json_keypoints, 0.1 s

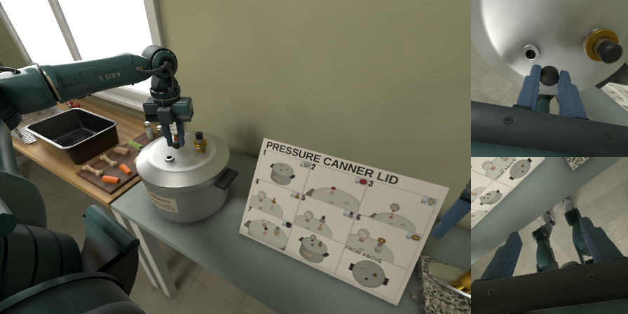R 393 -128 1156, 0 0 -100, -32 -95 0, 75. L 420 470 1083, 0 0 -100, 56 -83 0, 23. Base. Head 35 38. Camera 100 49 1418, 65 45 -61, 57 -82 0
{"right": {"points": [393.0, -128.0, 1275.7, 408.1, -82.5, 1155.8, 378.1, -172.7, 1155.5]}, "left": {"points": [419.5, 470.3, 1202.7, 431.7, 452.4, 1082.8, 407.8, 487.6, 1082.6]}, "base": [0.0, 0.0, 0.000], "head": [0.603, 0.662]}

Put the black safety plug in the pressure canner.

{"right": {"points": [393.0, -127.9, 1276.0, 408.2, -82.5, 1156.1, 378.2, -172.7, 1155.8]}, "left": {"points": [422.2, 503.4, 1195.7, 427.4, 495.8, 1075.6, 416.2, 512.4, 1075.8]}}
